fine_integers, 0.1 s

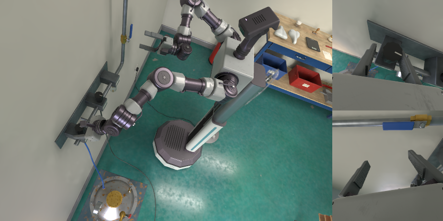R 548 98 1402, 95 27 14, 19 -20 -96, 104. L 682 587 1176, 76 12 -64, 15 -99 0, 56. Camera 378 886 2075, -6 -54 -84, -94 -26 23
54804,9774,140203,-13513,7832,-12456,10397,68217,58699,117627,-27811,-2178,-13034,5557

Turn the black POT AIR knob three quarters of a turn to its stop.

55317,9356,140035,-13518,7888,-12444,10397,68688,58684,117580,-25307,-7602,-11831,5551
